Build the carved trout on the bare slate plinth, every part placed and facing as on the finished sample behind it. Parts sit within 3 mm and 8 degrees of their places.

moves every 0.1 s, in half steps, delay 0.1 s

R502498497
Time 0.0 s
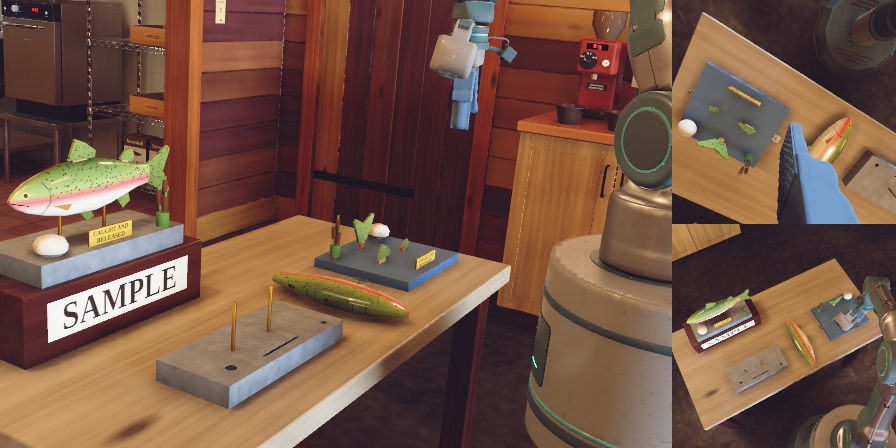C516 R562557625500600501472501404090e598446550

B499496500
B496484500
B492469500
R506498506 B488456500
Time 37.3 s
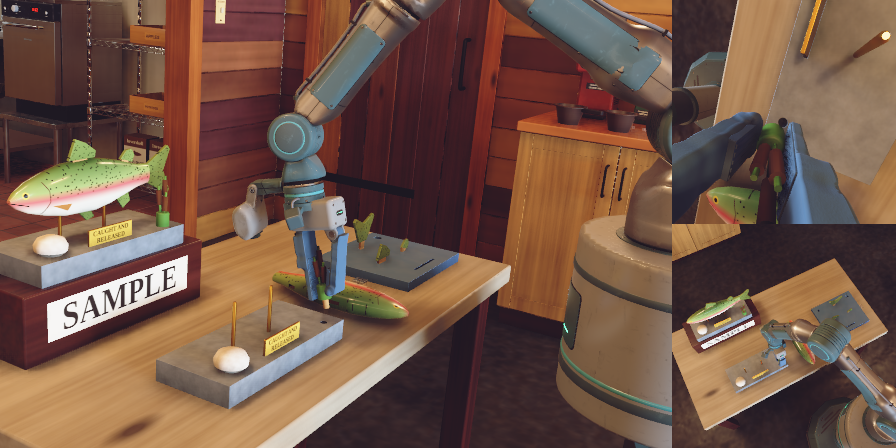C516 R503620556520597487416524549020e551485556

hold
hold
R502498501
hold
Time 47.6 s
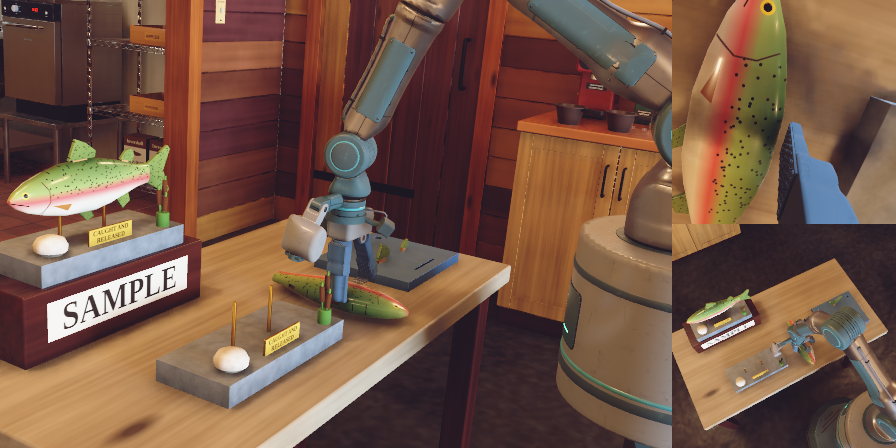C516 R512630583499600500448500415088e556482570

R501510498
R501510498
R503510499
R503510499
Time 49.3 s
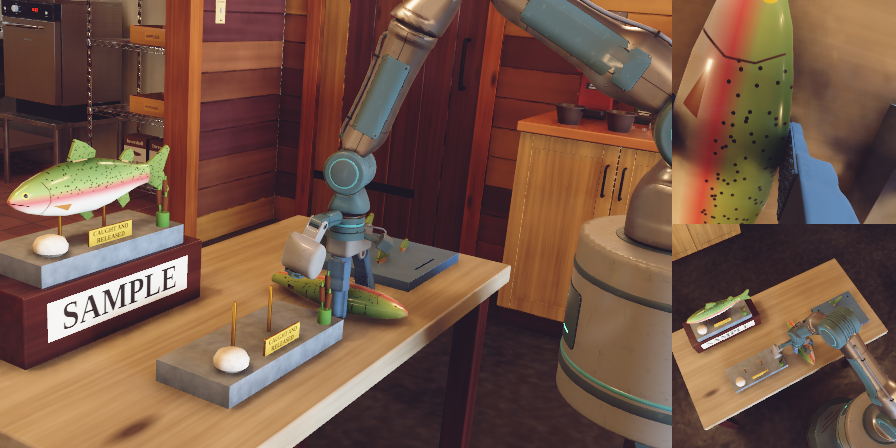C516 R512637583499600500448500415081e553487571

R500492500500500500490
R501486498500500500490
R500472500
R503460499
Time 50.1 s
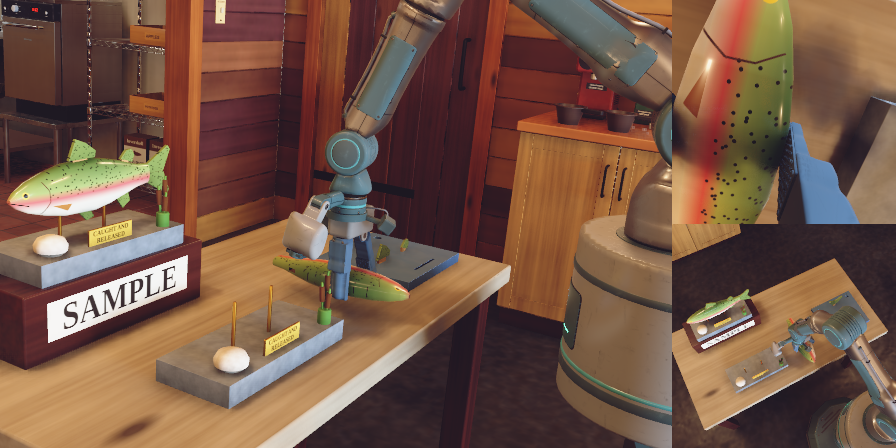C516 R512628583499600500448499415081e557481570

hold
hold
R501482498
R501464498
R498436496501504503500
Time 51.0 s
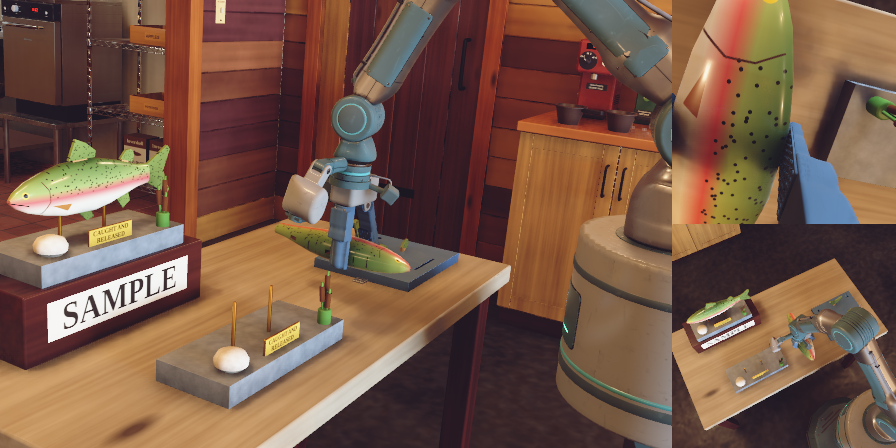C516 R510612582493600501442497418081e566469566

R476442467498528527500
R475454468500528528500
R476460467500526528500
R476466467499526529500
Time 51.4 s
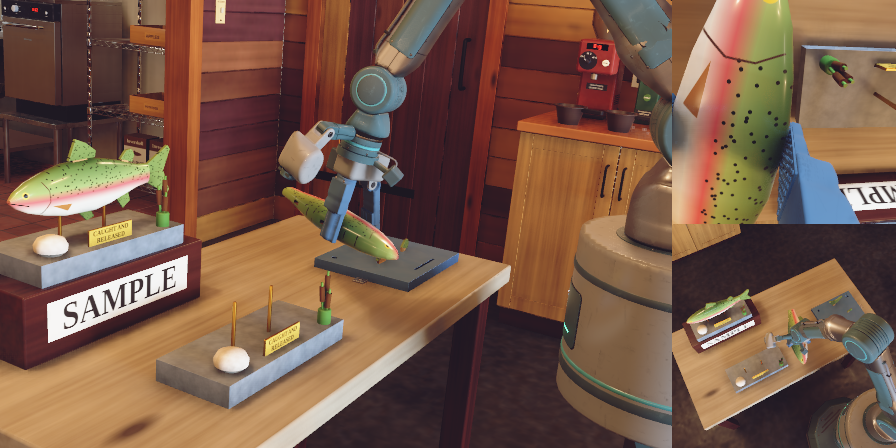C516 R505599575474597503429483432081e575459560

R474468466497526528500
R474472466497526528500
R474474466497526528500
R476478467497526528500
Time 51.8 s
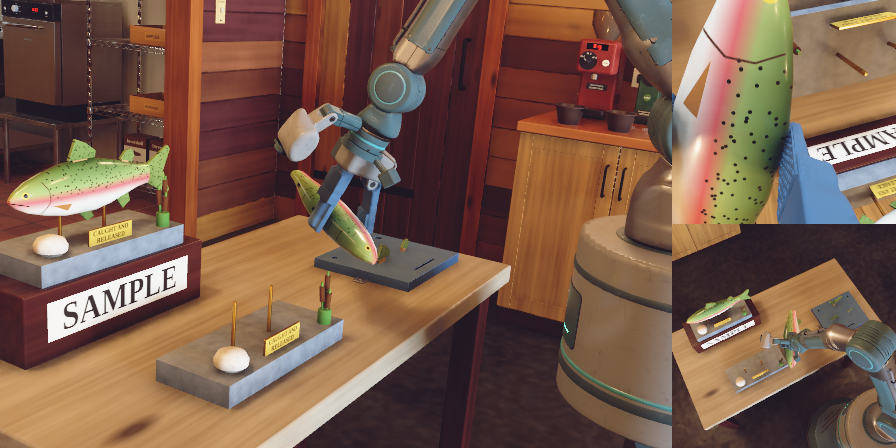C516 R499593567455589507423466447081e579456554

R477478468499526529500
R476478467499526529500
R475478464496524530500
R473478463496522530500
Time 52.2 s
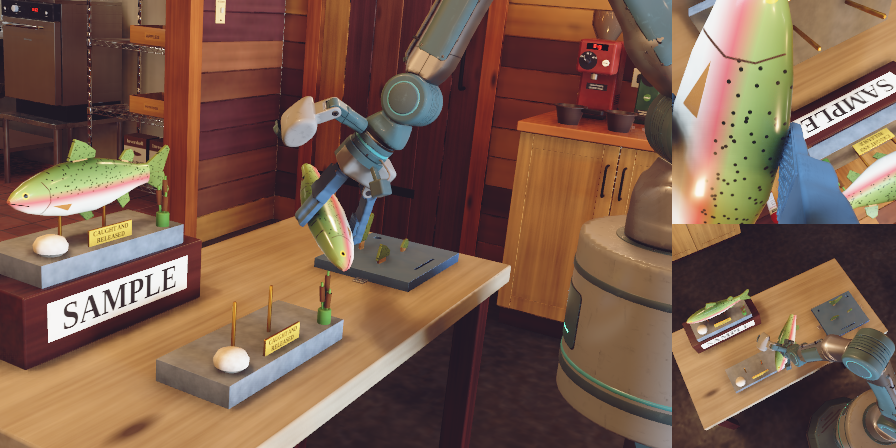C516 R493589560439578515423448463081e579455548

R475476464498522531500
R475474464497522533500
R475474464497522533500
R474476466497520533500
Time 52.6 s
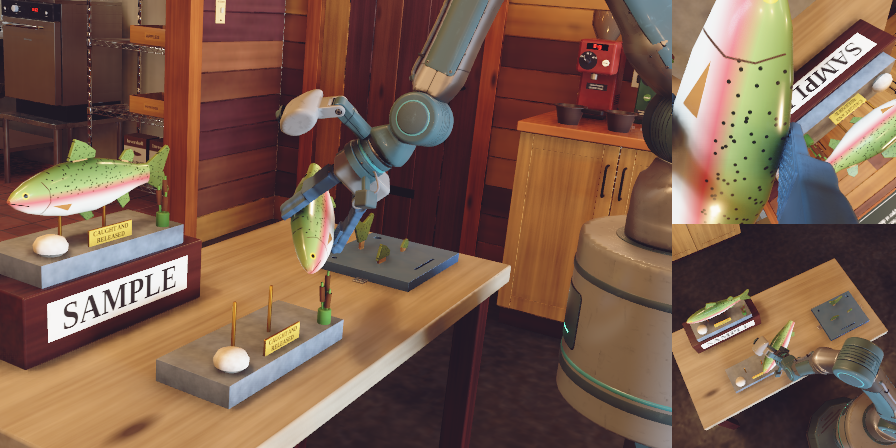C516 R486584551425561525434427480081e575459538

R474476466498520534500
R477476465497518536500
R477476465497516536500
R477476468497516536500
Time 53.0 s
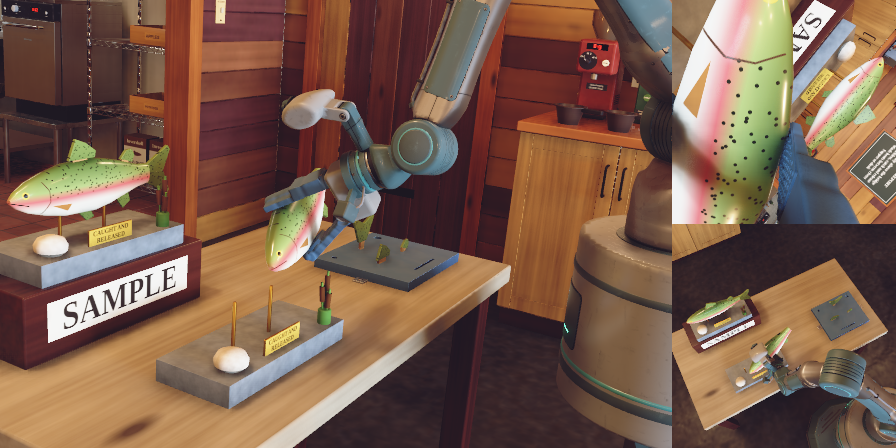C516 R481580544417544534450414489081e570463530

R477476468497516536500
R479478469496514537500
R481482470496514537500
R481494473497514536500
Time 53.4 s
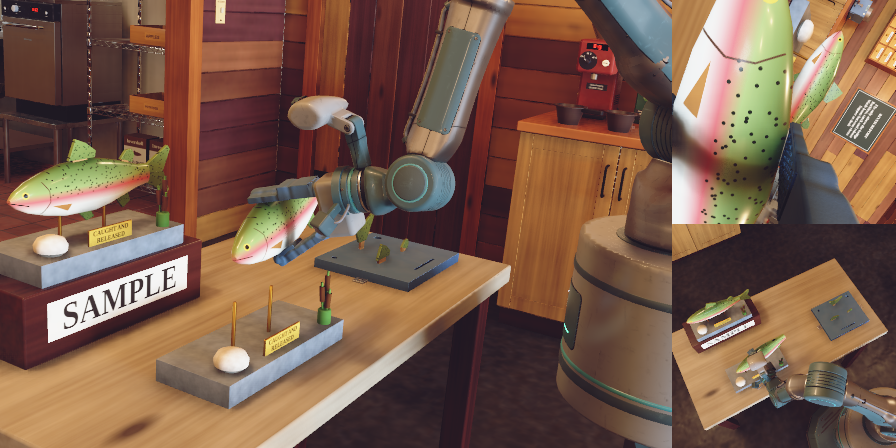C516 R476576537413523543473404496081e564472520

R483510474498512534500
R489534479498508527500
R496552488499506518500
R499548497
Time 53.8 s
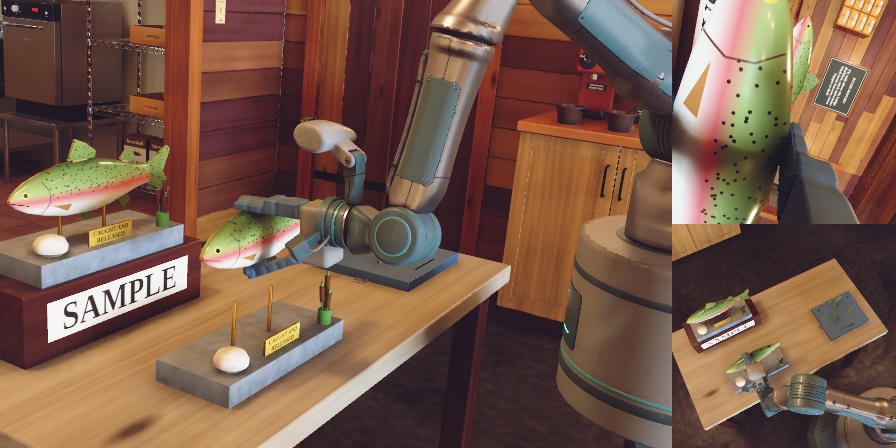C516 R472579531414503550496400500081e557487511

R502534501501500503500
R503516502
hold
hold
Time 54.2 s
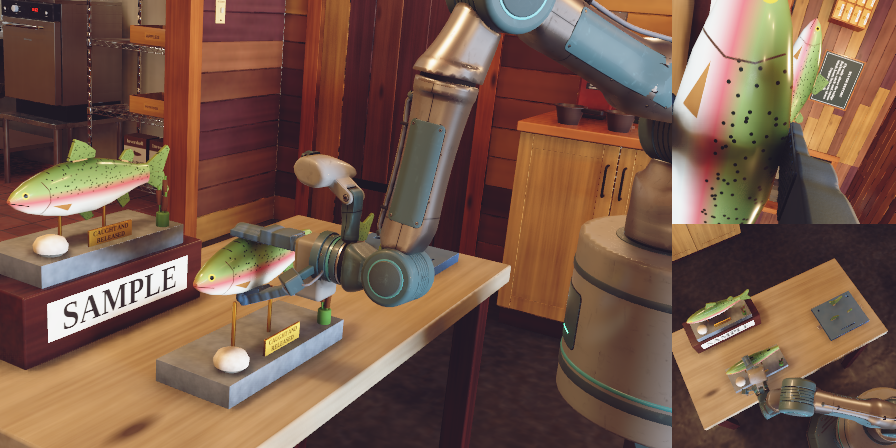C516 R472587531414500551500400500081e552496508

hold
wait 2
R503494502
hold
hold
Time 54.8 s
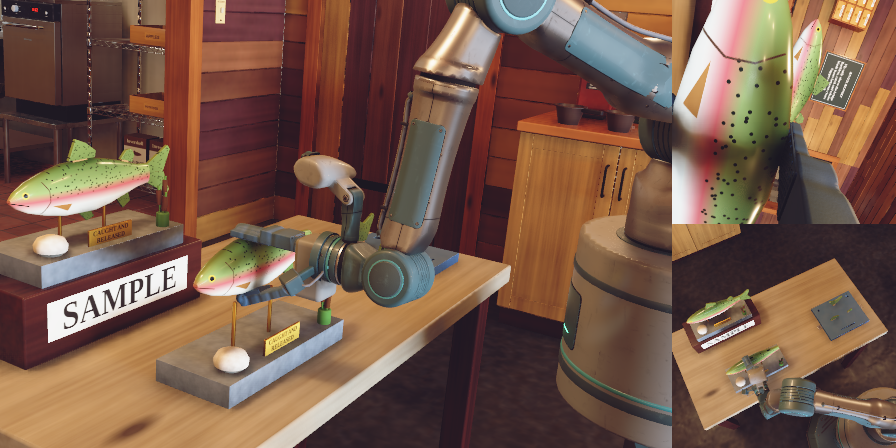C516 R472587531414500551500400500081e552496508

R502496504
hold
R503496502
R503498499
R502500497
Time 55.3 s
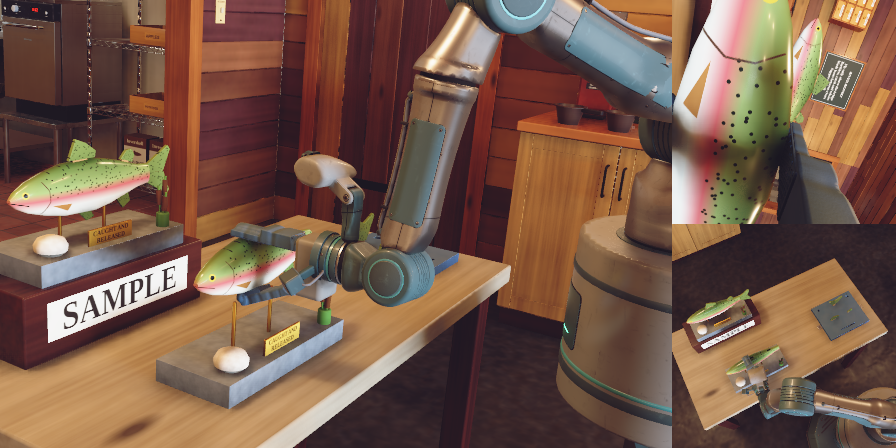C516 R472587531414500551500400500081e552496509

R502502497
R502502497
R502504497498500499500
R503506499
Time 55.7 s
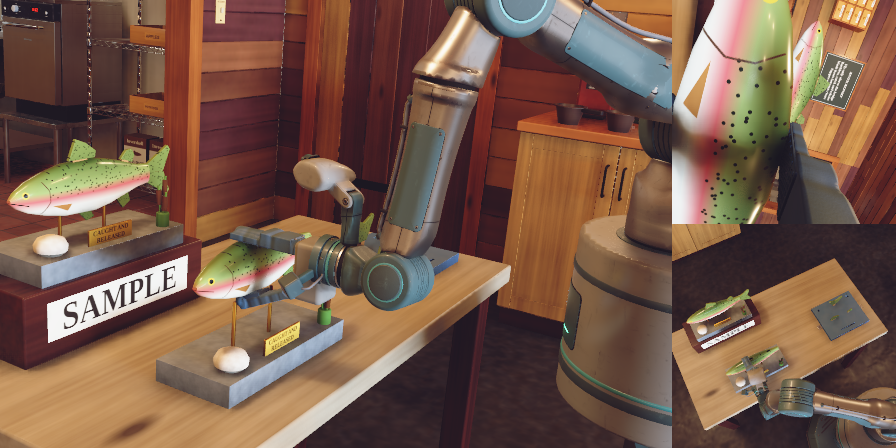C516 R472588530414500551500400500081e552497508

R503508499
R502508501
R502508501
R503506502
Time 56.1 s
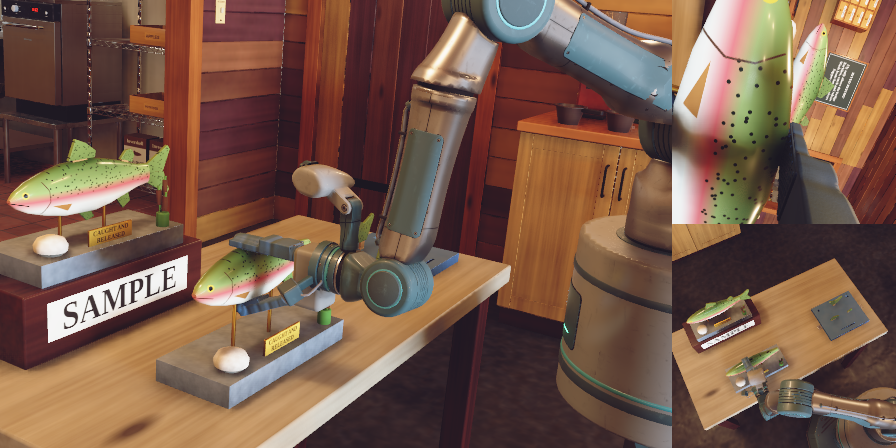C516 R472591530414501551500400501081e552499507

R503506502
R503508502
R503508502
R503508502
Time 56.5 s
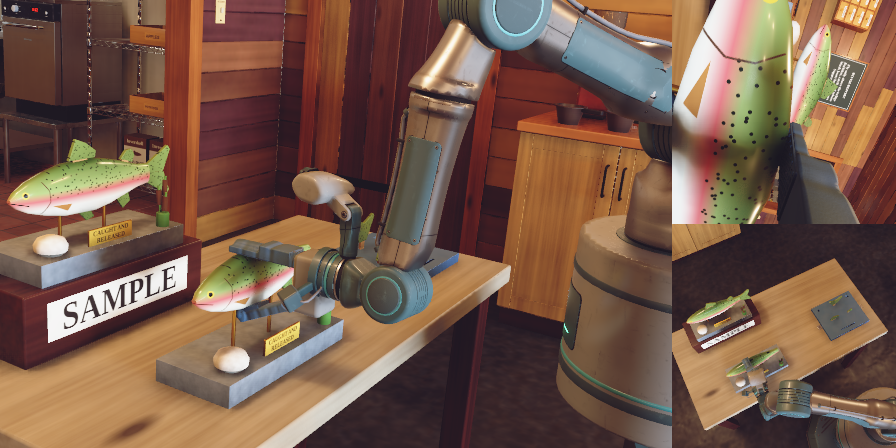C516 R472593530414501551500400501081e551501507

R502508501
R502508501
R503506502
R503508502
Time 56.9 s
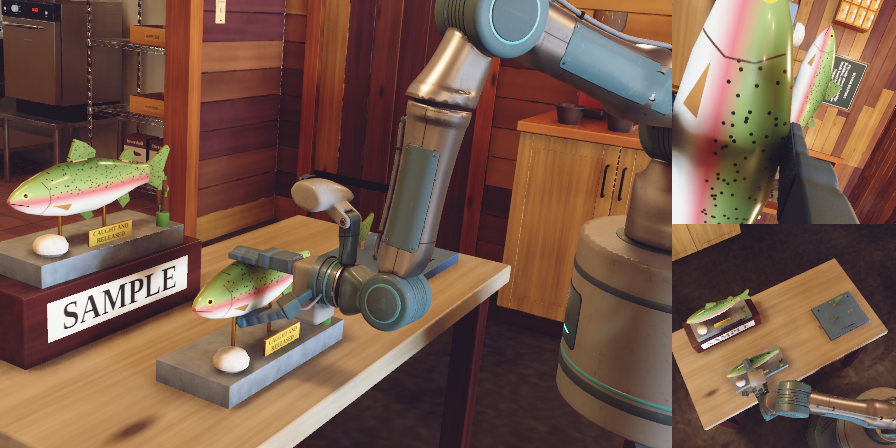C516 R472595530414501551500400501081e550503506

R503508502
R502508501
R502504501
R503502502
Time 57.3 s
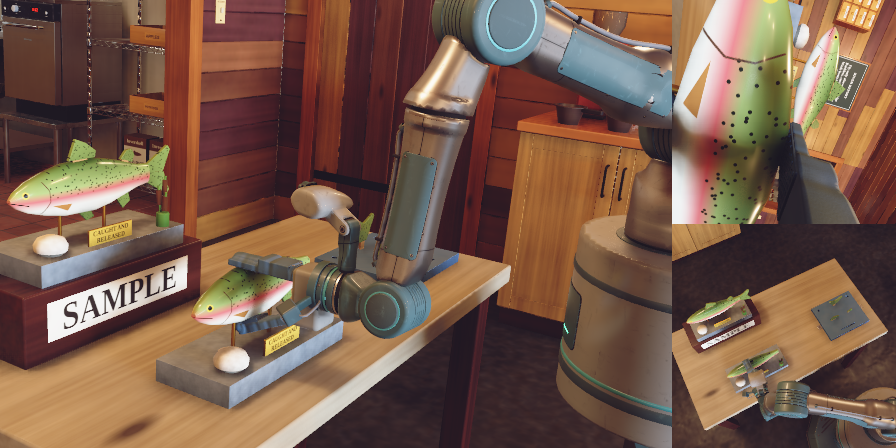C516 R472598530414501551500400501081e549505506

R503500502
hold
hold
R502498501500500500510
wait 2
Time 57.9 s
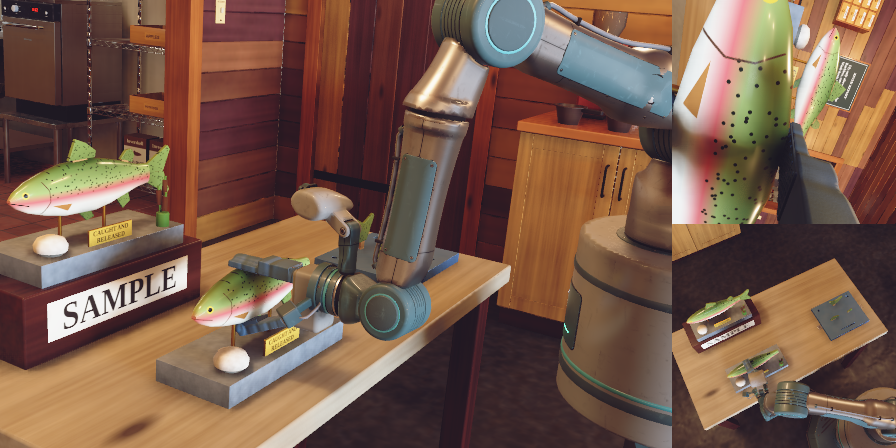C516 R472598530414501551500400501081e549506506

hold
R503498502
hold
R508494498498500499500
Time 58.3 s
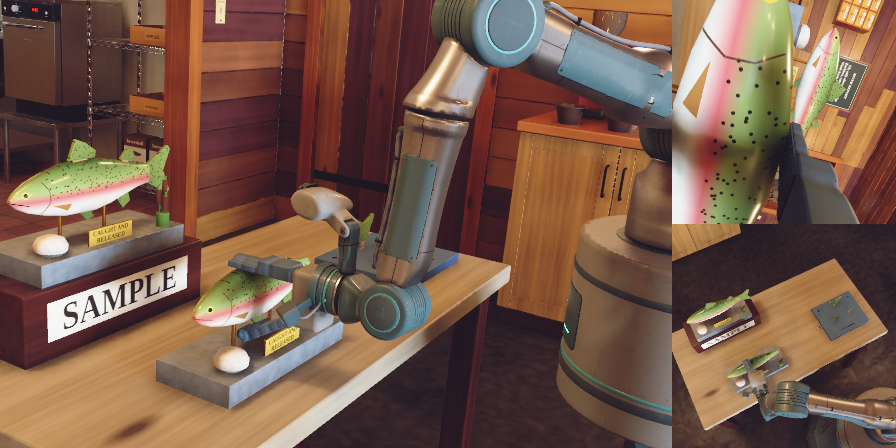C516 R472598530414501551500400501090e549506506

R519488492498500496500
R523478488495500490500
R522464490488502481500
R515452495483502474500
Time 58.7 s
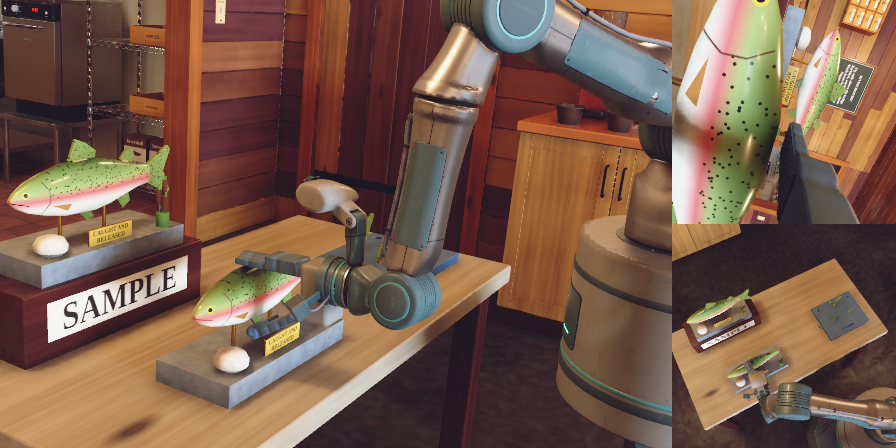C516 R475595528415510551492400506090e553497505

R506444501482500468500
R495432509480500467500
R486414515481500470500
R496426537481498473497
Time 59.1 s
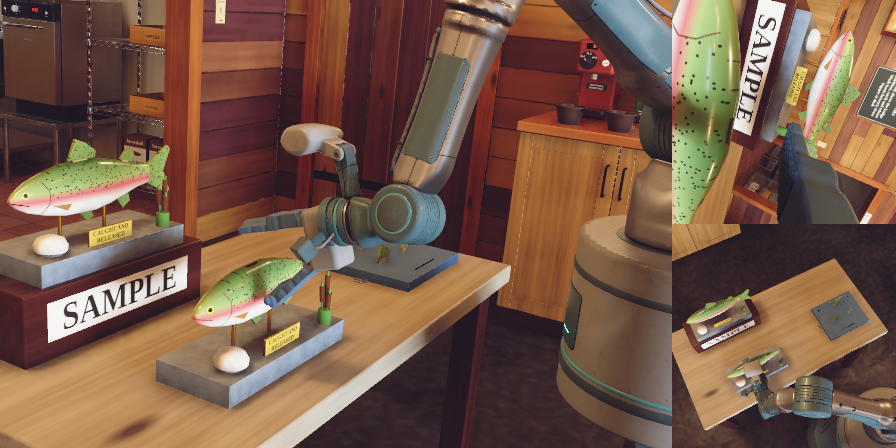C516 R475583528419532548472405517090e562479511

R517464569484494472500
R538502593484492472491
R548522599484494472500
R552528599485496475493
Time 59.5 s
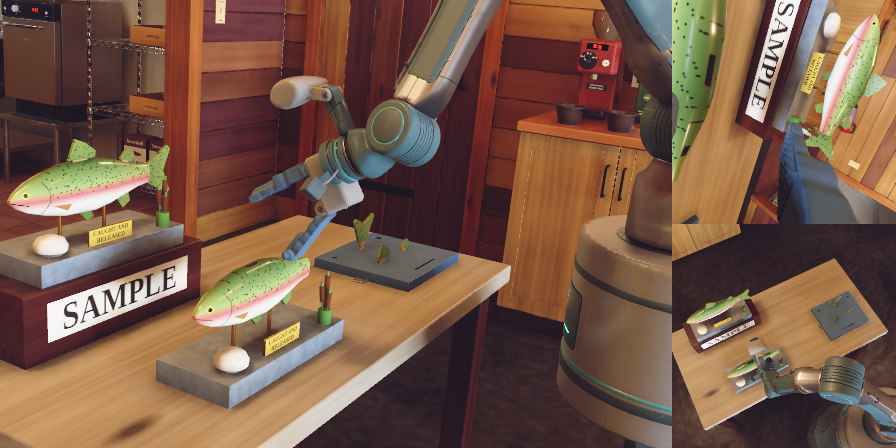C516 R479578543426554540453416526081e573462527

R552530599484498476500
R552530599484500476494
R552530599484502476500
R553530597484502476494
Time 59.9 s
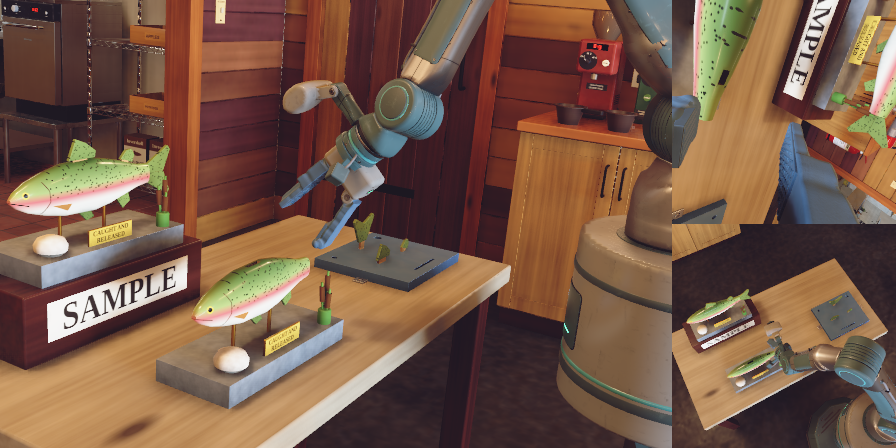C516 R489585564436570532438429534068e577457542

R552528599483504478500
R552528599483504478494
R552528599483504478500
R544524582487504483493
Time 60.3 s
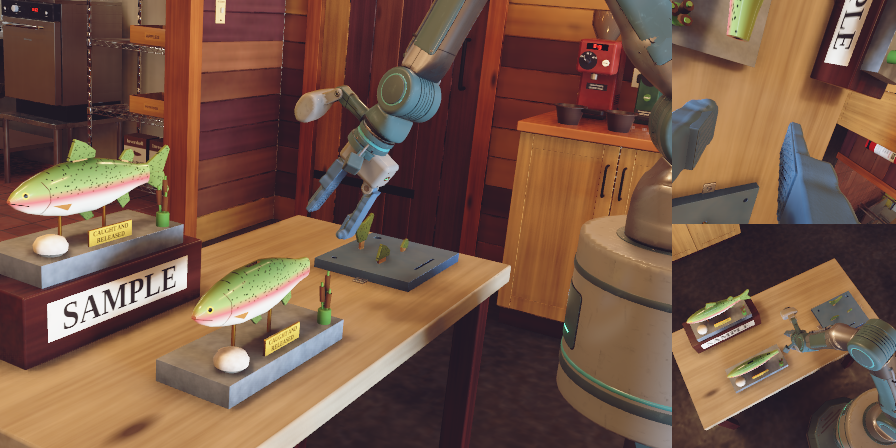C516 R499591585450583523429445543056e579456557

R531516554493502489500
R523512532495502492500
R518508525497502493500
R517508526496500495500
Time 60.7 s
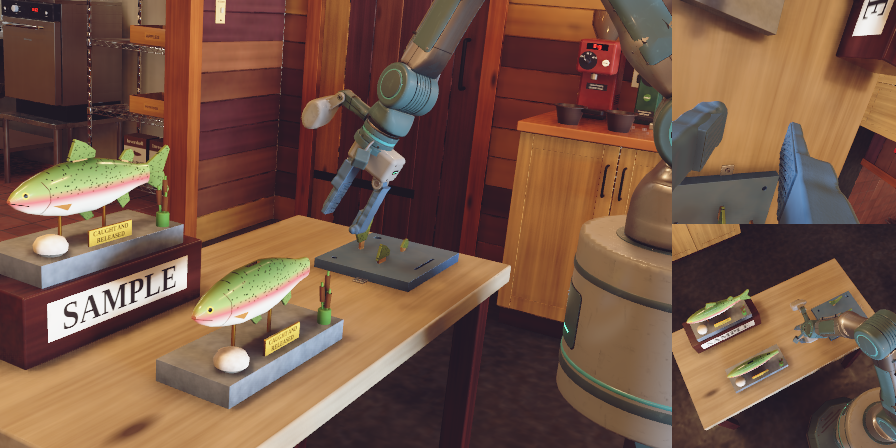C516 R505595596457588519425454547049e580457566

R517510529496500495500
R519510530497502493500
R525514543495502490494
R539520568491502483500
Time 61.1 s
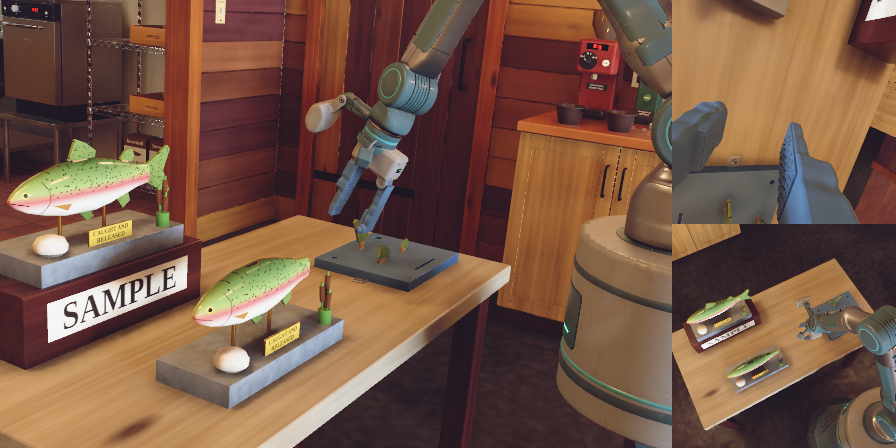C516 R508597602461591516423458549049e581458570

R550526591489502479488
R554528600487500478500
R554528600490500478494
R553528597491500476500
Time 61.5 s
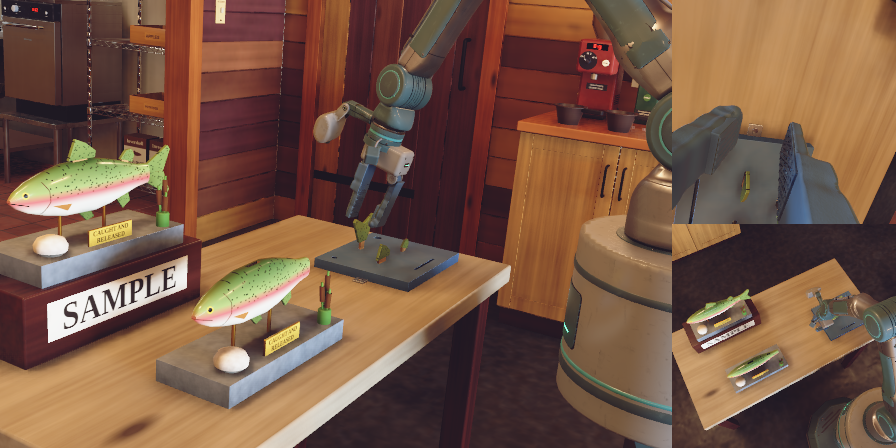C516 R518603622475597507418475552033e581463583

R553526595493498477493
R552526596493498477500
R546534586496498479500
R536548568500498481500
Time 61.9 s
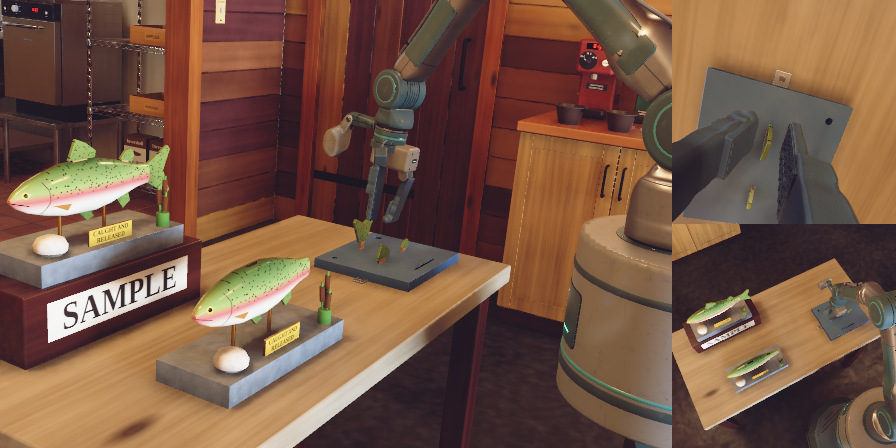C516 R530610645493600501415494552024e580475600

R522550541501498487500
R511542516
R502524501
R500508496
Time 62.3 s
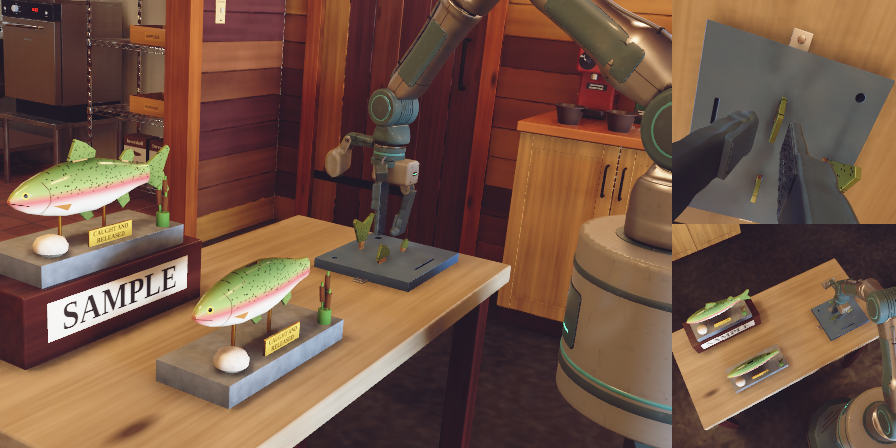C516 R533619651499600500414500551024e578482605

hold
R502498497500500500500
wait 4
R499498495
hold
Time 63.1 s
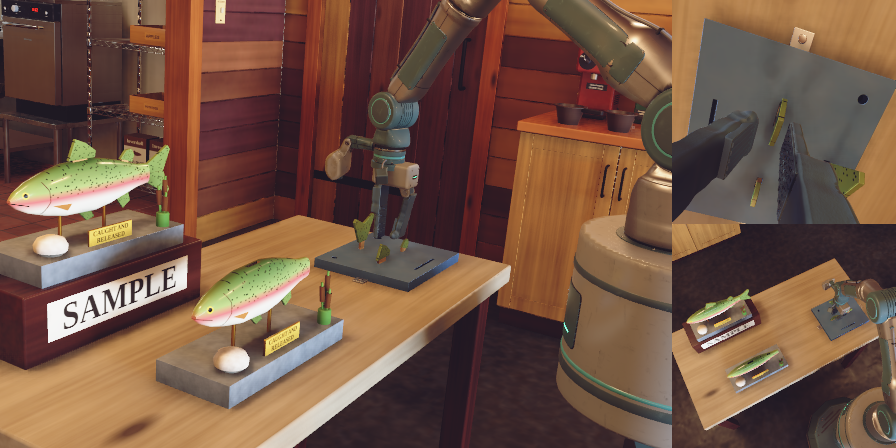C516 R533620651499600501414499551024e577483606

hold
R502496497
hold
R501498498
R501506498
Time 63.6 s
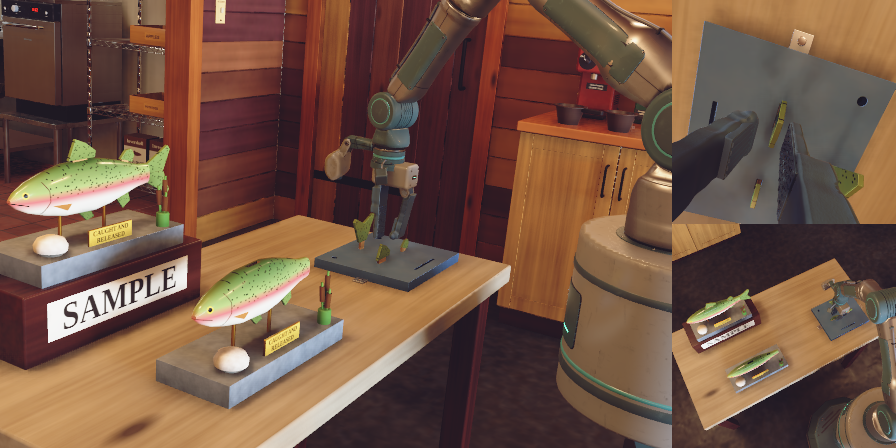C516 R533620650499600501414499551024e577483606

R502518497502500501495
R502532497
R502544497502500501490
R504538498
